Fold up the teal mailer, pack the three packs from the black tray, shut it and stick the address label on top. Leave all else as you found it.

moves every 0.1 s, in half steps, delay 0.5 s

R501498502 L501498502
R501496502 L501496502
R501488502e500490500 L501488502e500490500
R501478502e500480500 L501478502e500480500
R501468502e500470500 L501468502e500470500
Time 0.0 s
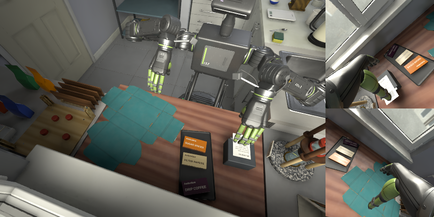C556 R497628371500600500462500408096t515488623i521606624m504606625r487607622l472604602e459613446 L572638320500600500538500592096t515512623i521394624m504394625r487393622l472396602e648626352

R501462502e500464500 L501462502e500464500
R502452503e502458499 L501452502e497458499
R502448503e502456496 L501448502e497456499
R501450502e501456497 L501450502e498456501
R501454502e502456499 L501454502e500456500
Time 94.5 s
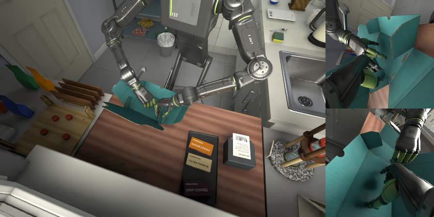C556 R474692386500600499579499439066t516490623i515599626m506544574r490540566l478539560e424620464 L494683362471589464578499437000t514461623i521447626m504452624r488454620l472451609e594615372

hold
hold
Ri501497501
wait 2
Ri500498500
hold
Rt502503501i500499500
Rt503503500
Ri501498500
Rt503502500
Ri501497501
hold
Ri500495501
hold
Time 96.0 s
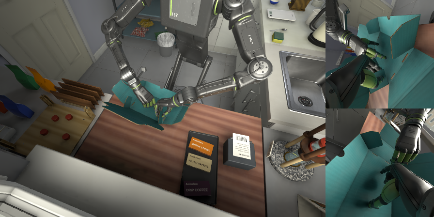C556 R474692386500600499580499439067t516490622i515599625m506544574r490540566l478539560e424620463 L494683362471589464578499437000t514461623i521447626m504452624r488454620l472451609e594615372

hold
Ri501495502
Ri501494502
Ri501493502
Ri501494501
hold
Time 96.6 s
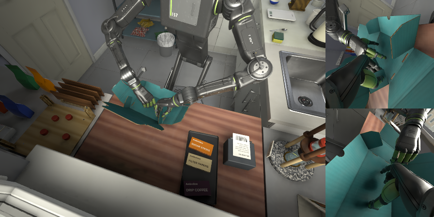C556 R474692386500600499580499439067t516489622i515599625m506544574r490540566l478539560e424620463 L494683362471589464578499437000t514461623i521447626m504452624r488454620l472451609e594615372

Ri501495501
hold
hold
Ri500495501
hold
hold
hold
hold
hold
hold
hold
hold
hold
hold
Ri501496501
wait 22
Ri500497501
hold
hold
hold
Ri501498500
Ri501499500
hold
hold
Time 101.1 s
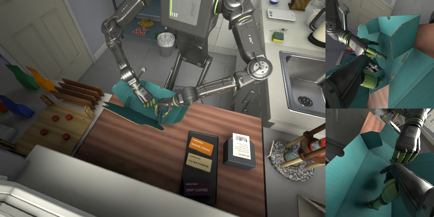C556 R474692386500600499580499439067t516489622i515598626m506544574r490540566l478539560e424620464 L494683362471589464578499437000t514461623i521447626m504452624r488454620l472451609e594615372

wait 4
Ri500498500
hold
hold
Ri500497501
hold
Ri501495501
hold
Ri501495501
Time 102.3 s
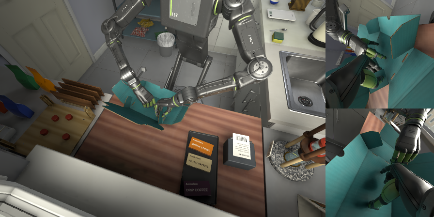C556 R474692386500600499580499439067t516489622i515599625m506544574r490540566l478539560e424620463 L494683362471589464578499437000t514461623i521447626m504452624r488454620l472451609e594615372

Ri501494502
hold
Ri500493502
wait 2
Ri501495501
hold
Ri501496501
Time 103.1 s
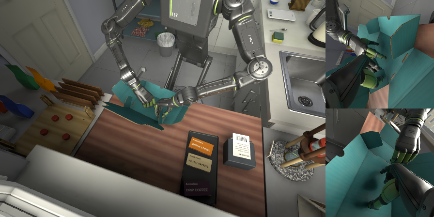C556 R474692386500600498579499439067t516489622i515598626m506544574r490540566l478539560e424620464 L494683362471589464578499437000t514461623i521447626m504452624r488454620l472451609e594615372

Ri500497501
Ri500497500
Ri500498500
Ri501499500
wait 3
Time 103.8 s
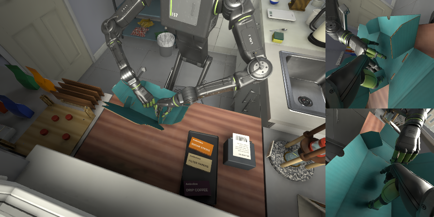C556 R474692386500600499580499439067t516489622i515598626m506544574r490540566l478539560e424620463 L494683362471589464578499437000t514461623i521447626m504452624r488454620l472451609e594615372

hold
hold
hold
Ri500497501
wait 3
Ri501498500
Ri501499500
hold
L500524504
L501514502
L501506502
